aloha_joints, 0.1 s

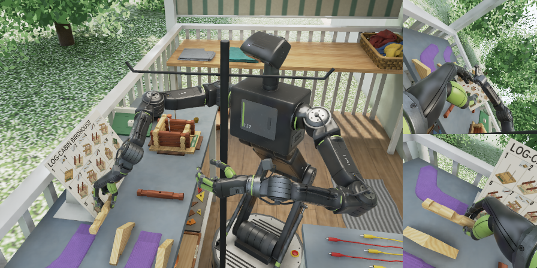R joints 95 32 -104 68 59 -70 110, 684 -270 106, 24 18 -95, 52 -85 -3, 19, tips 14 28 124, 24 62 126, 6 62 125, -10 43 56, -22 42 51. L joints 57 48 -45 102 120 -34 60, 513 63 326, -22 -97 10, -95 24 21, 36, tips 15 -21 124, 24 -73 125, 6 -73 125, -10 -40 66, -22 -39 59. Torso joints 383. Base. Camera 1132 568 942, -65 -55 -53, -63 77 -3
[0.996, 0.837, -0.790, 1.786, 2.086, -0.597, 1.039, 0.38, 0.015, -0.021, 0.124, 0.024, -0.073, 0.125, 0.006, -0.073, 0.125, -0.010, -0.040, 0.066, -0.022, -0.039, 0.059, 1.651, 0.566, -1.822, 1.193, 1.031, -1.230, 1.919, 0.20, 0.014, 0.028, 0.124, 0.024, 0.062, 0.126, 0.006, 0.062, 0.125, -0.010, 0.043, 0.056, -0.022, 0.042, 0.051, 0.383, 0.000, 0.000, 0.000]

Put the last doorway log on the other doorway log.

[1.026, 0.780, -0.836, 1.776, 2.121, -0.538, 1.140, 0.38, 0.015, -0.021, 0.124, 0.024, -0.073, 0.125, 0.006, -0.073, 0.125, -0.010, -0.040, 0.065, -0.022, -0.039, 0.059, 1.724, 0.693, -1.791, 1.437, 1.054, -1.233, 2.015, 0.04, 0.017, 0.049, 0.117, 0.022, 0.052, 0.122, 0.005, 0.053, 0.121, -0.010, 0.043, 0.056, -0.021, 0.041, 0.052, 0.385, 0.000, 0.000, 0.000]
